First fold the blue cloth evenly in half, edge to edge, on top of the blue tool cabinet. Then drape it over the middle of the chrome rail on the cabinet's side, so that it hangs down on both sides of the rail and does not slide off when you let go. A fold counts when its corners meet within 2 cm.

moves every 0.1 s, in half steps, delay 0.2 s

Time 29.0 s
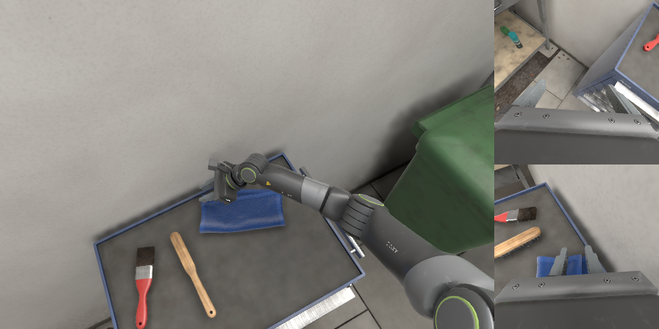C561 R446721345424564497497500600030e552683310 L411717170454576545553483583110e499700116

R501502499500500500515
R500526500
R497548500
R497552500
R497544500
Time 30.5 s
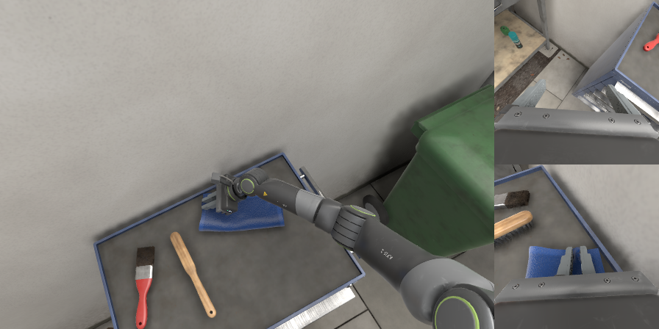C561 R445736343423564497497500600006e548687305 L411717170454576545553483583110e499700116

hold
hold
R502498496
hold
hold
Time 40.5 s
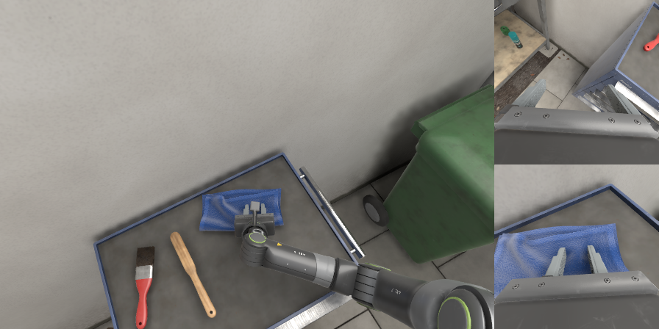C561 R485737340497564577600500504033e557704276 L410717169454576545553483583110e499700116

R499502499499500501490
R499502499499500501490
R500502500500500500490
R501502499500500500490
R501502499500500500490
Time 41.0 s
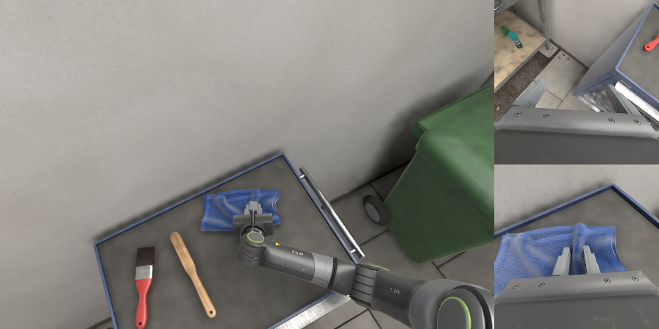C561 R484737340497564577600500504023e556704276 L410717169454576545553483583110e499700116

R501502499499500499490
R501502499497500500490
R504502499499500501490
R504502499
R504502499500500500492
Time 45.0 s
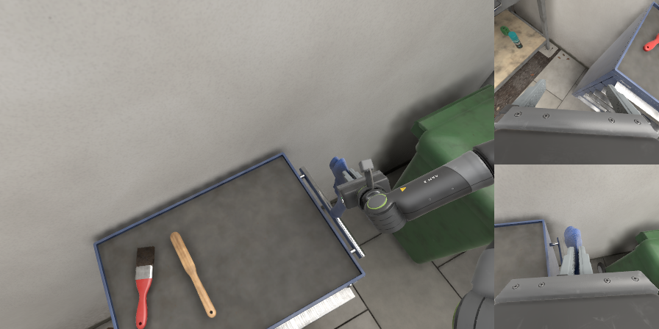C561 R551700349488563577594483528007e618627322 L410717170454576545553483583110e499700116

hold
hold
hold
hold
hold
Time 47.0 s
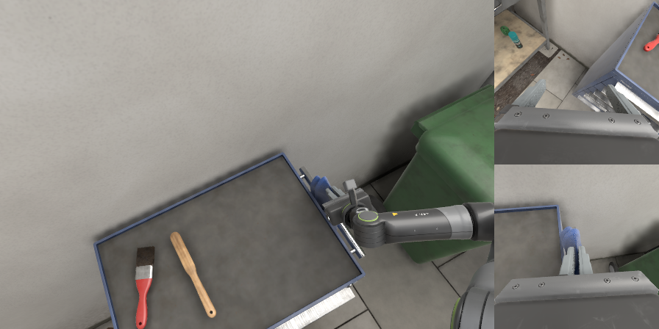C561 R541719344479564574593490536007e625666300 L410717170454576545553483583110e499700116

R524552508498494504500
R533548513498494507500
R538546514498494507500
R535546514497494506500
R528546510498494504500
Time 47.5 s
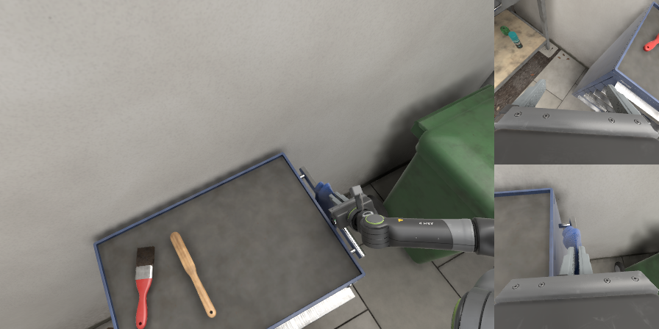C561 R547734346472564571591495540007e628671291 L410717170454576545553483583110e499700116

R521544508498494504500
R515542505498496504500
R514538503498496504500
R508522500
hold
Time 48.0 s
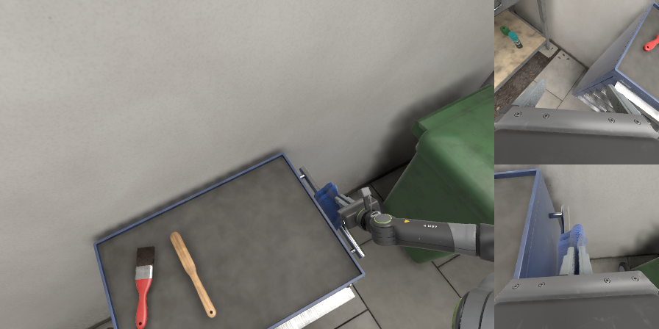C561 R553747349466564569590499544007e629673287 L410717170454576545553483583110e499700116

hold
hold
hold
hold
hold
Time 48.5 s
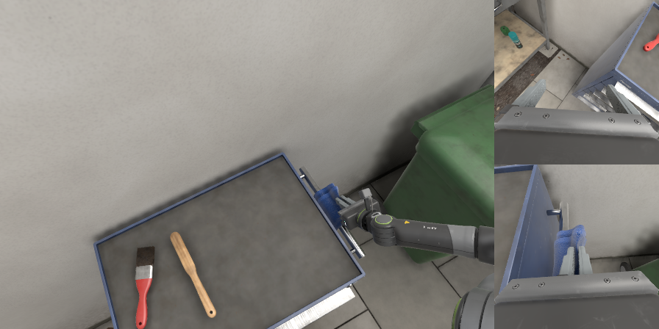C561 R554749350466564568589500545007e629674286 L410717170454576545553483583110e499700116

hold
hold
R501498499
hold
hold
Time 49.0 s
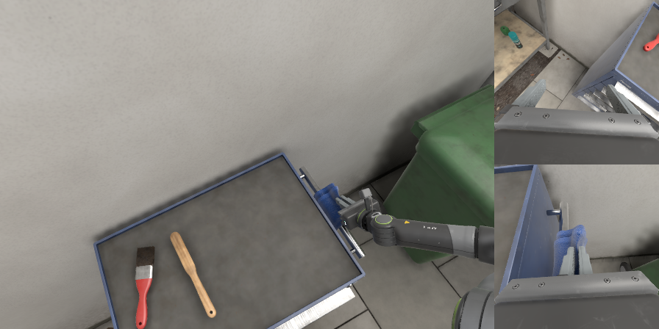C561 R554749350466564568589500545007e629674286 L410717170454576545553483583110e499700116

R506498500500500500513
R510498502500500500533
R510498502
R507498502
R506496500
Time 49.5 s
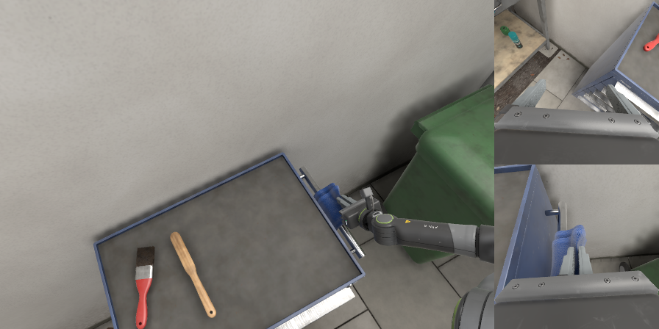C561 R555749350466565568589499545009e629673286 L410717170454576545553483583110e499700116

R504494499
R501492499
R501488499
R503470500
R506446500
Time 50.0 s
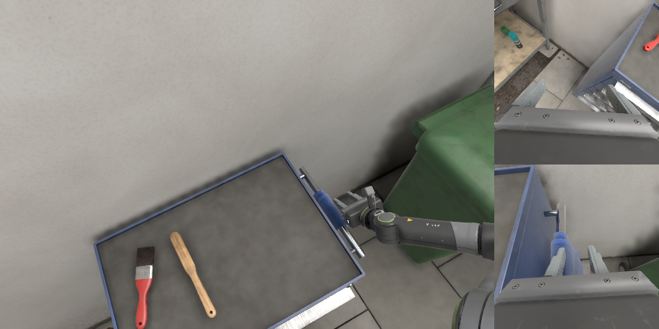C561 R556748351466565568589500545040e630672287 L410717170454576545553483583110e499700116

R510424499
R514410495501500501540
R516408488501500501540
R515410484500500500540
R512428484500500500540
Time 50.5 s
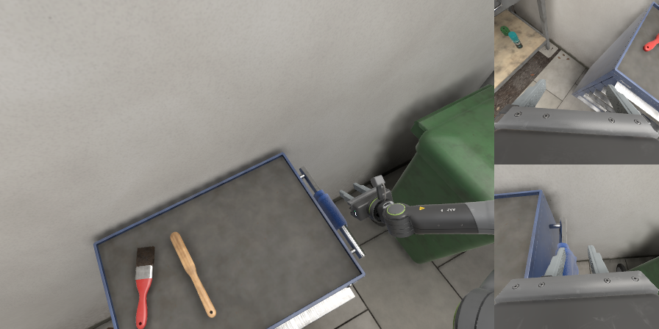C561 R558730350465564568589500545040e635655297 L411717170454576545553483583110e499700116

R509448486501500501540
R506472492501500501540
R502490496500500500540
R501496499500500500529
hold
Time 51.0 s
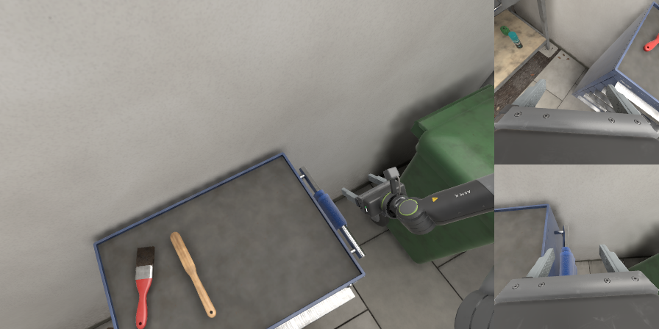C561 R560716347465565568589500545088e632629310 L410717170454576545553483583110e499700116

R503498497
hold
hold
hold
hold
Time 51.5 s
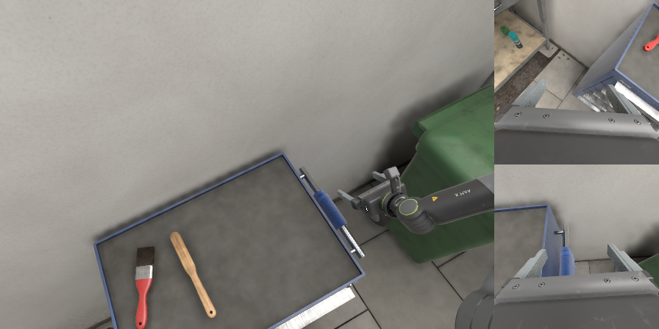C561 R560716347465565568589500545110e632629311 L410717170454576545553483583110e499700116

hold
hold
hold
hold
hold
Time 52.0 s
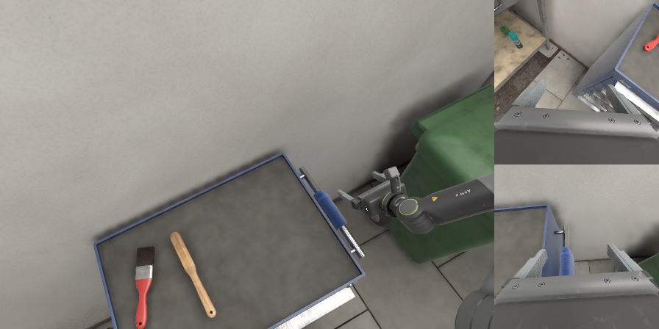C561 R560716347465565568589500545110e632629311 L410717170454576545553483583110e499700116

hold
hold
hold
hold
hold
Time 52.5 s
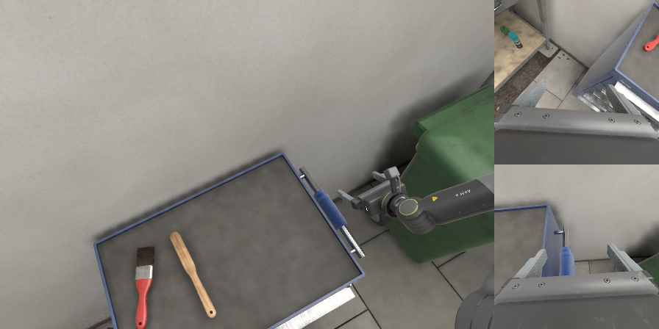C561 R560716347465565568589500545110e632629311 L410717170454576545553483583110e499700116

hold
hold
hold
hold
hold
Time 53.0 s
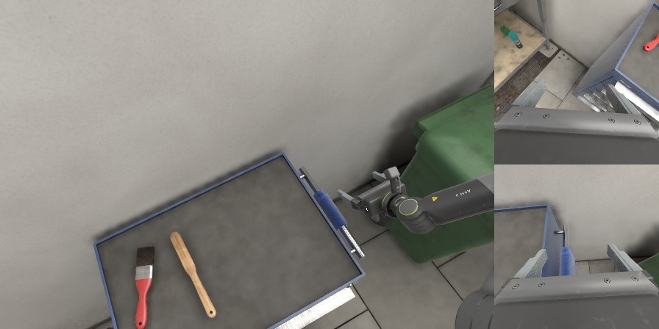C561 R560716347465565568589500545110e632629311 L410717170454576545553483583110e499700116

hold
hold
hold
hold
hold
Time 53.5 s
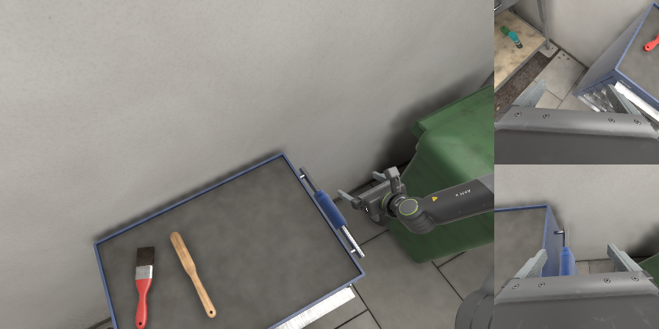C561 R560716347465565568589500545110e632629311 L410717170454576545553483583110e499700116

hold
hold
hold
hold
hold
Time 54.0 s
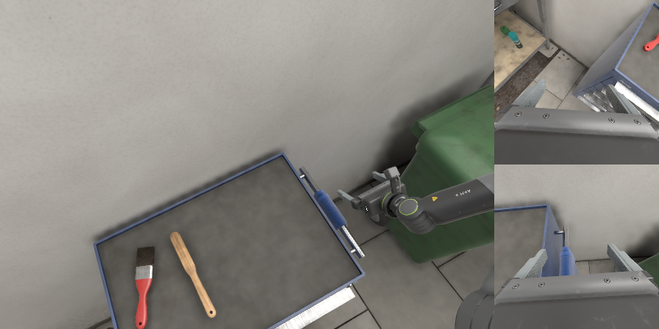C561 R560716347465565568589500545110e632629311 L410717170454576545553483583110e499700116

hold
hold
hold
hold
hold
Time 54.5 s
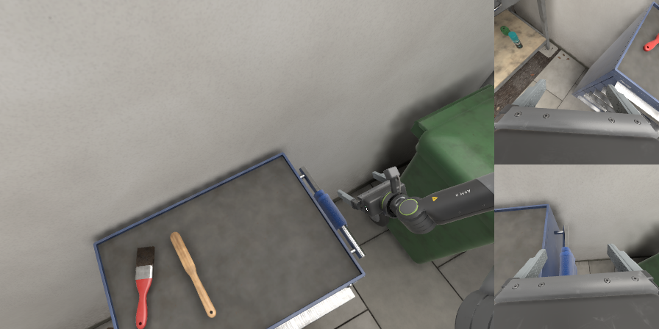C561 R560716347465565568589500545110e632629311 L410717170454576545553483583110e499700116

done
